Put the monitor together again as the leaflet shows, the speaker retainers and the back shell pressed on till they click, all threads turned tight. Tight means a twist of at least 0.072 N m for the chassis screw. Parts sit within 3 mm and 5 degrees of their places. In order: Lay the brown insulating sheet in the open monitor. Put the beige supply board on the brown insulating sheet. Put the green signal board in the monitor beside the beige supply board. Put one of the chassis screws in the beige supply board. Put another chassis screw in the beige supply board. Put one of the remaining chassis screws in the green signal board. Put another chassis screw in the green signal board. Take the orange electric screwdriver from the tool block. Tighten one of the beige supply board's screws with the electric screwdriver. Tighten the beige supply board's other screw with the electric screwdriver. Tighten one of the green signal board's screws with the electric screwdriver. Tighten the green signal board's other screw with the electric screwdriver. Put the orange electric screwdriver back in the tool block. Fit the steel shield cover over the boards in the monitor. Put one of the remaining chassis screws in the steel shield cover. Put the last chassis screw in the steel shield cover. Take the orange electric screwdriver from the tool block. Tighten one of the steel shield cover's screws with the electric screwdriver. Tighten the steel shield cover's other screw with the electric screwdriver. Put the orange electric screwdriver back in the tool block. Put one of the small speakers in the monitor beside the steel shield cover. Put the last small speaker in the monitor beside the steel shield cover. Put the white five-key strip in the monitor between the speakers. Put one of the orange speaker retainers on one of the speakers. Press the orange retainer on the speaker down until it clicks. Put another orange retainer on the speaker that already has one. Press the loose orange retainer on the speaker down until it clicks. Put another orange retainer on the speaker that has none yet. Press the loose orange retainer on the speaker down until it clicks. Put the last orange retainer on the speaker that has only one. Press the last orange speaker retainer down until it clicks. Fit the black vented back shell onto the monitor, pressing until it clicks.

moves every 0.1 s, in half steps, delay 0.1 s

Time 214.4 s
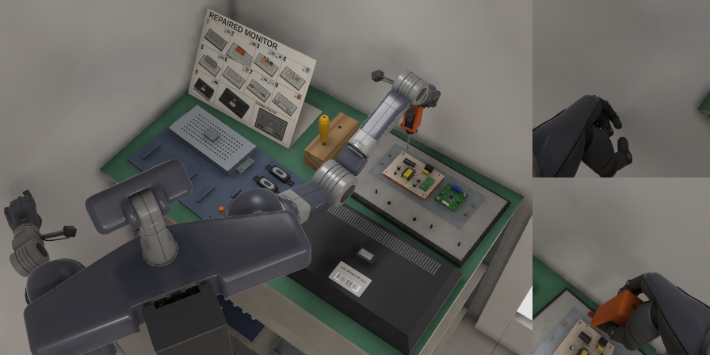C554 R591853554501600500557500582036t515520624i524571625m506571625r490543556l478542551e530840484 L334861483478582553531557424006t517468607i518438608m506457574r490460566l479461559e389884390

R513482445500534500500
R512488443500536500500
R513492440500536500500
R513494440500534500500
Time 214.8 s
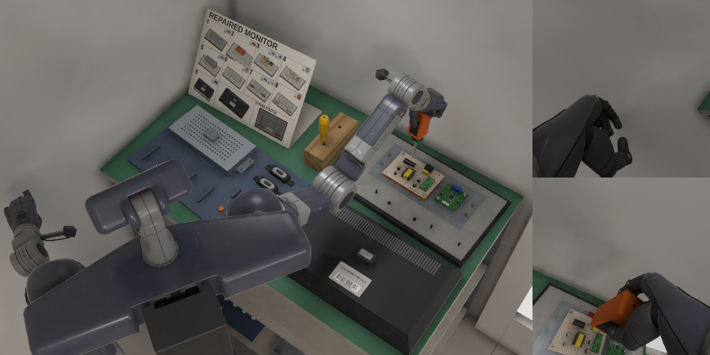C554 R594850543501600500576499565036t515520624i524571625m506571626r490543556l478542551e529844482 L334861483478582553531557424006t517468607i518438608m506457574r490460566l479461559e389884390

R513496440500534500500
R513498440500534500500
R513500440500534500500
R512506441500534500500
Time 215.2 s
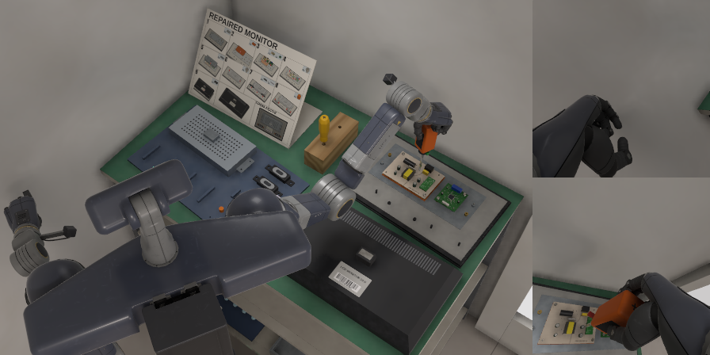C554 R597850531501600500590499543036t515520624i524571625m506571626r490543556l478542551e529848479 L334861483478582553531557424006t517468607i518438608m506457574r490460566l479461559e389884390

R511514448500532500500
R508522456500528500500
R504524471500518500500
R502524486500508500500
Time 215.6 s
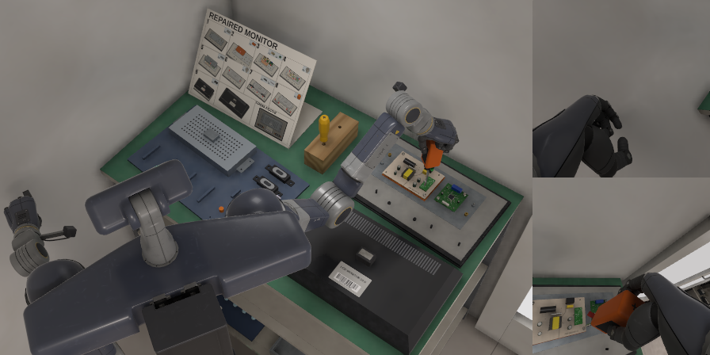C554 R599854520501600501598499520036t515520624i524571625m506571626r490543556l478542551e528853476 L334861483478582553531557424006t517468607i518438608m506457574r490460566l479461559e389884390

R501514493
hold
R498496496500500500500
hold
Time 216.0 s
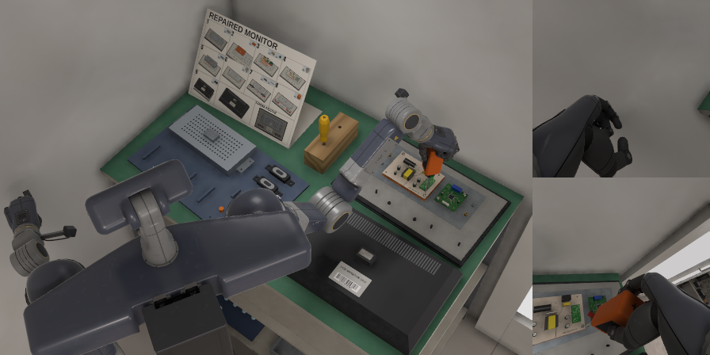C554 R600858518501600500599499516036t515520624i524571625m506571626r490543556l478542551e527855475 L334861483478582553531557424006t517468607i518438608m506457574r490460566l479461559e389884390

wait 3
R501492502500498500500
R502490504501496502500
hold
hold
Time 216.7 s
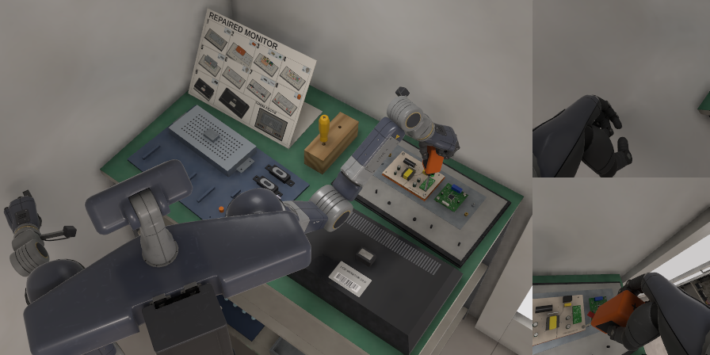C554 R600857519500600500598500518036t515520624i524571625m506571626r490543556l478542551e527854475 L334861483478582553531557424006t517468607i518438608m506457574r490460566l479461559e389884390

hold
hold
R498502496502500499500
R498510496
R498512496
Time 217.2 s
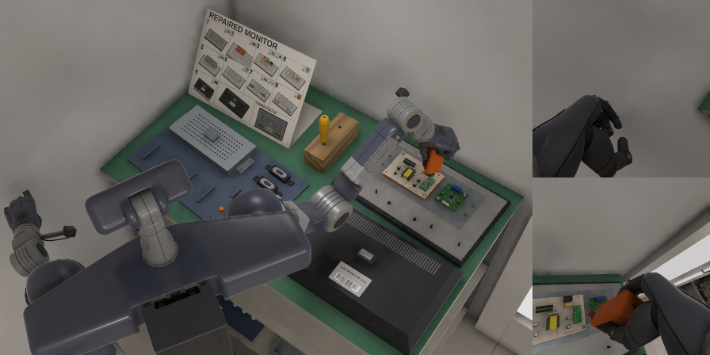C554 R600858519500600501598500518036t515520624i524571625m506571626r490543556l478542551e527854475 L334861483478582553531557424006t517468607i518438608m506457574r490460566l479461559e389884390

R498508496
R498504496
hold
hold
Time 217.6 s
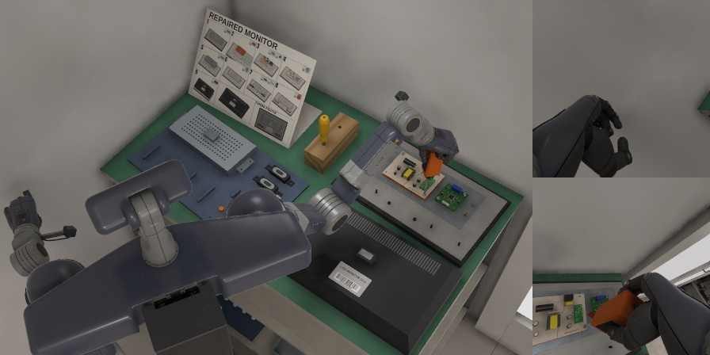C554 R600861519500600501598500518036t515520624i524571625m506571626r490543556l478542551e526856474 L334861483478582553531557424006t517468607i518438608m506457574r490460566l479461559e389884390

hold
R498498496
R498504496
R498508496
R499508498
R499512498
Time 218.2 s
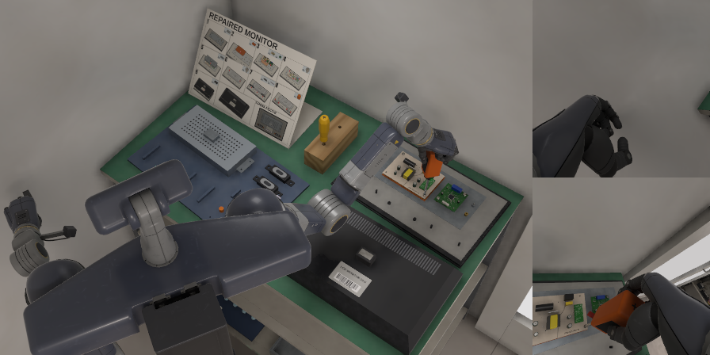C554 R600862519500600501598499518036t515520624i524571625m506571625r490543556l478542551e526857474 L334861483478582553531557424006t517468607i518438608m506457574r490460566l479461559e389884390

R499514498500500500500
R499516498
R499518498
hold
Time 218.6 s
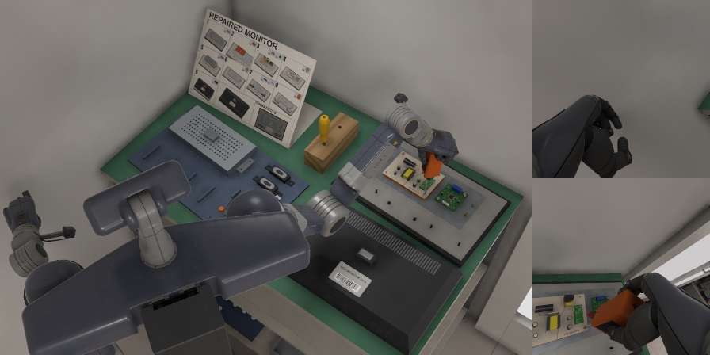C554 R600862519502600502598498518036t515520624i524571625m506571625r490543556l478542551e525857473 L334861483478582553532557424006t517468607i518438608m506457574r490460566l479461559e389884390

R500520496
hold
hold
R499522498
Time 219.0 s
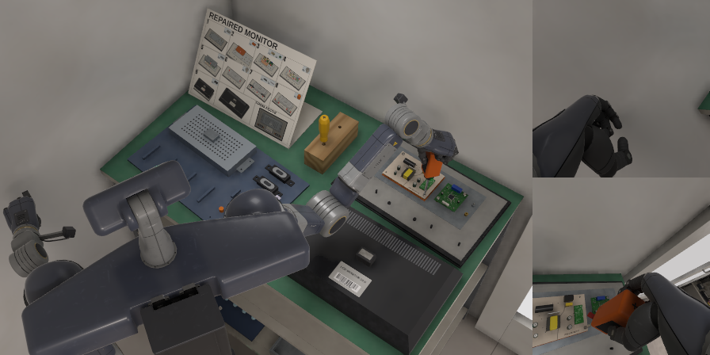C554 R600862519502600502598498518036t515520624i524571625m506571625r490543556l478542550e525857473 L334862483478582553532557424006t517468607i518438608m506457574r490460566l479461559e389884390

hold
hold
hold
R501522497
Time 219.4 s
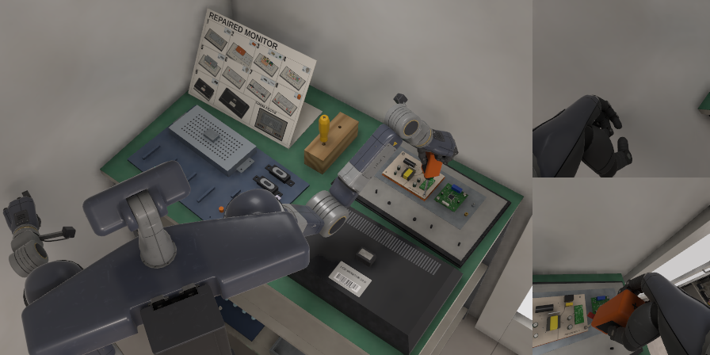C554 R600862519502600502598498518036t514520624i524571625m506571625r490543556l478542550e525857473 L334862483478582553532557424006t517468607i518438608m506457574r490460566l479461559e389884390

hold
R500522496
hold
hold
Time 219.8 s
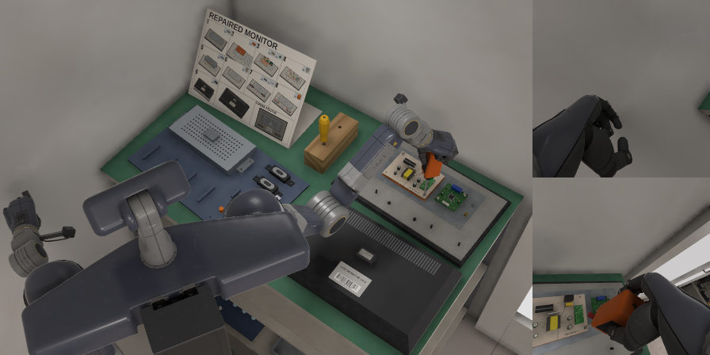C554 R600862519502600502598498518036t514520624i524570625m506571625r490543556l478542550e525857473 L334861483478582553532557424006t517468607i518438608m506457574r490460566l479461559e389884390

R499522498
hold
hold
R501522497
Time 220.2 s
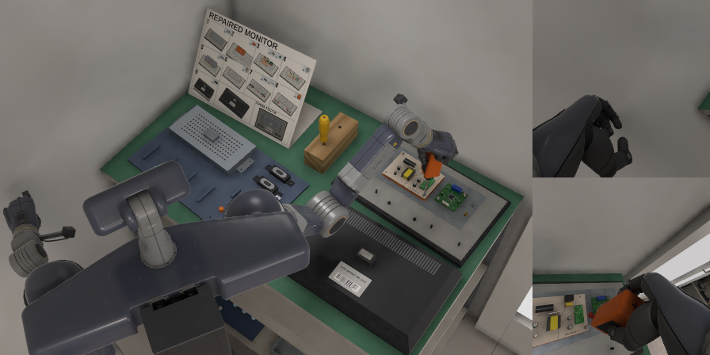C554 R600862519502600502598498518036t514520624i524570625m506571625r490543556l478542550e525858473 L334861483478582553532557424006t517468607i518438608m506457574r490460566l479461559e389884390

hold
R500524496
hold
hold
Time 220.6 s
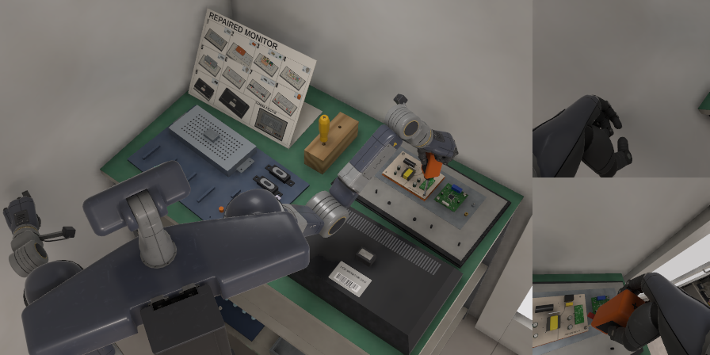C554 R600863519502600502598498518036t514520624i524570625m506571625r490543556l478542550e525858473 L334861483478582553532557424006t517468607i518438608m506457574r490460566l479461559e389884390

hold
Rt506540486i497480494
hold
Rt509540486m499480492
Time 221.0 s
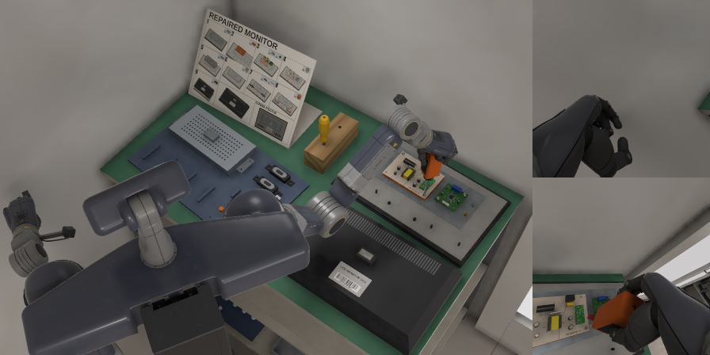C554 R600863520501600503598498519036t511519624i525568625m507571625r490544556l478542550e525858473 L334861483478582553532557424006t517468607i518438608m506457574r490460566l479461559e389884390

Rt511541485i497483494r500499500
hold
Rt513541485
hold
Rt514542485
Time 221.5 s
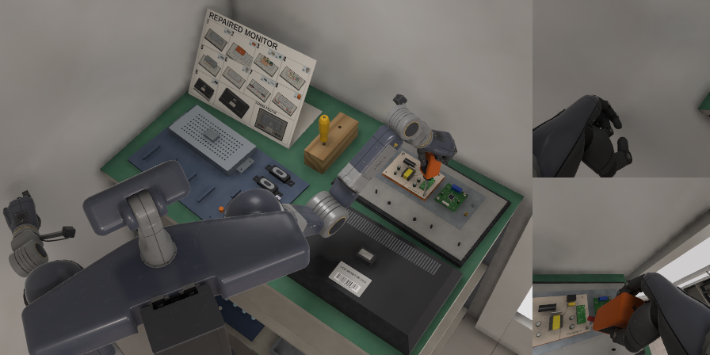C554 R600863520501600503598498520035t510518624i525567625m508570625r490544555l478542550e525858473 L334861483478582553532557424006t517468607i518438608m506457574r490460566l479461559e389884390

hold
hold
Rt515542485
hold
Rt516542484
R502522495
hold
Rt517542484i496483494
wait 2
R502518495t518543483
R502512495
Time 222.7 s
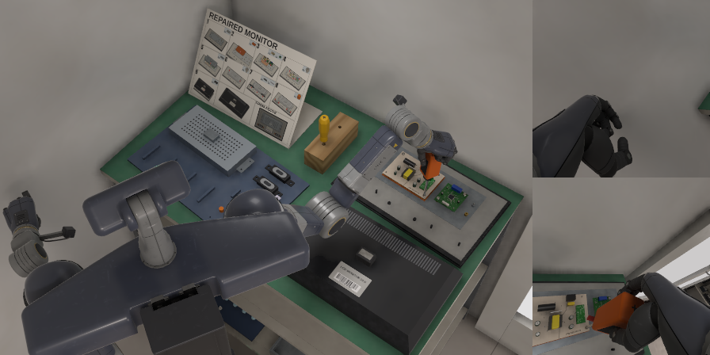C554 R600863519501600503598498520036t511518624i524567625m508570625r490544556l478542550e525858473 L334861483478582553532557424006t517468607i518438608m506457574r490460566l479461559e389884390

R502506495
R502502495t519543483m497480492
R501500493
hold
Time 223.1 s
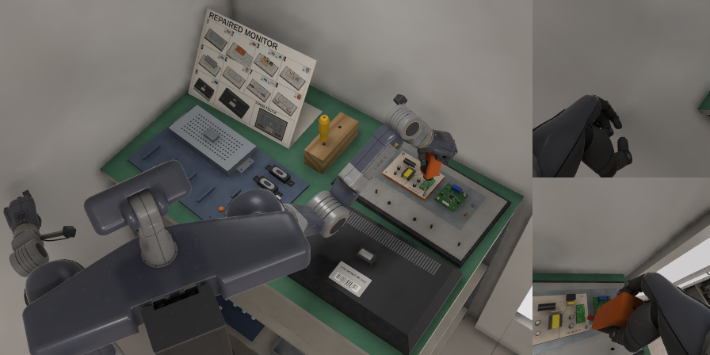C554 R600863520501600502598499521036t511518624i524568625m508570625r490543556l478542550e525857473 L334861483478582553532557424006t517468607i518438608m506457574r490460566l479461559e389885390

hold
R499500494498502501500
R499500494498498501500t519536488i497486496m498483494
R499500494497492499500t515527493i497490497m498487496
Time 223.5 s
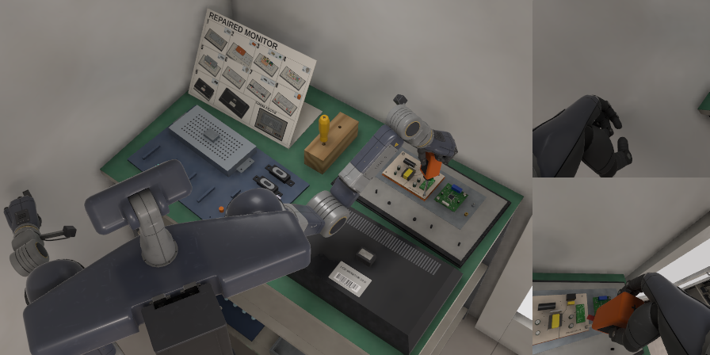C554 R600863519500600502598499522036t512519624i524568625m507571625r490543556l478542550e525858473 L334861483478582553531557424006t517468607i518438608m506457574r490460566l479461559e389884390

R499500494497486499500t512522495i498492498m498490497
R500500496496482502500t510518497i499494499m499492498
R500500496496482502500t508515498i500494499m499493498
R500500496498486501500t506513498i500495499m500494498
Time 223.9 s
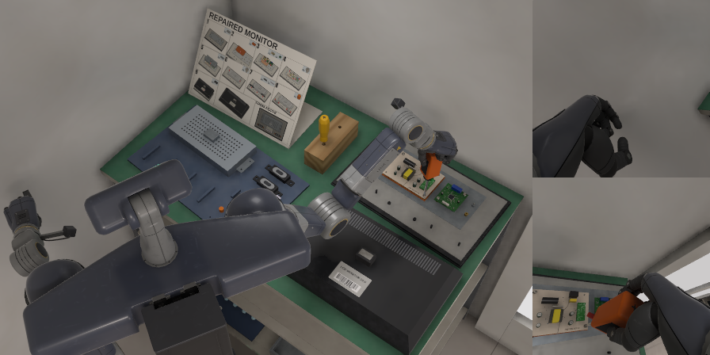C554 R600863519500600500594500534037t516518624i523570625m506570625r490543556l478542550e526858472 L334861483478582553531557424006t517468607i518438608m506457574r490460566l479461559e389884390

R498500496500490500500t504512498m500495499
Rt502511498i499495499m500496499
Rt501510499l500500501
Rt500509499r500500501
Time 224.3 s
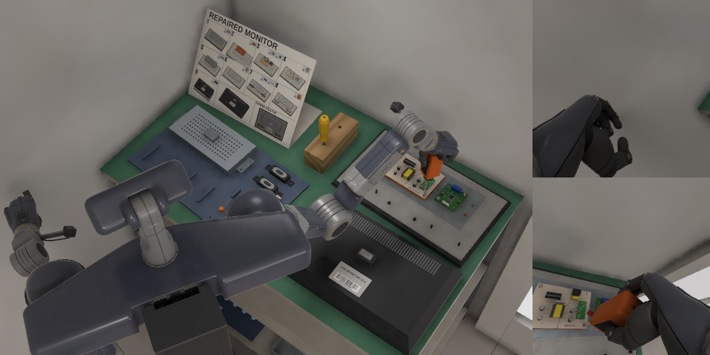C554 R600863519500600500591500542038t518518624i523571626m506570625r490543556l478542550e527858471 L334861483478582553531557424006t517468607i518438608m506457574r490460566l479461559e389884390

Ri500495499m500497499l501499501
Rt501513498i500494499m500495499r500499502l501499502
Rt501525494i499488497m500490497r500499502
Rt502538487i498482495m500484494
R499500498500498500500t503542485i498479494m499482493r500500499l500500499
R499498498500494500500m499481493r500501498l500501499
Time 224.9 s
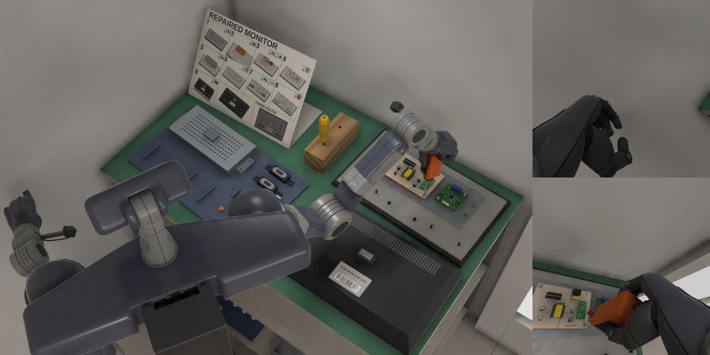C554 R600863519500600500591500542037t517519624i524571625m506570625r490542558l478541553e527858471 L334861483478582553531557424006t517468607i518438608m506457574r490460566l479461559e389884390

R498496496500494500500
R500496496500494500500l500501499
R501496497500492500500t502541484m500481492
R499494498500492500500
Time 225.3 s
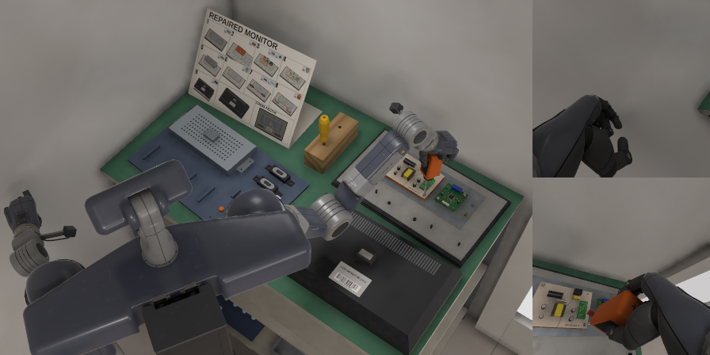C554 R600863519500600499589500546036t517519625i524570626m506570625r490543557l478542551e527858471 L334861483478582553531557424006t517468607i518438608m506457574r490460566l479461559e389884390

R498492496500494500500
R498490496500494500500
R498484496
R498480496501498502500
